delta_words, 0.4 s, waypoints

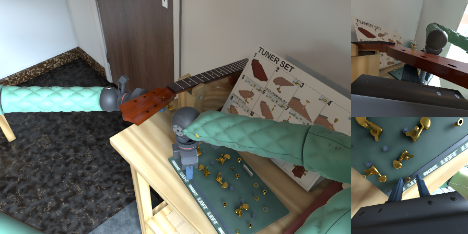R 34 868 618, 4 100 -7, 9 -7 -99, 34. L -53 746 781, 90 -17 -40, -40 0 -92, 0. Base. Camera 1719, -1 71 70, 100 1 0

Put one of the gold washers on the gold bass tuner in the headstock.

R left 1 away 3 tipaway 3 cw 44 tipright 1 L up 4 tipright 1 B500500500
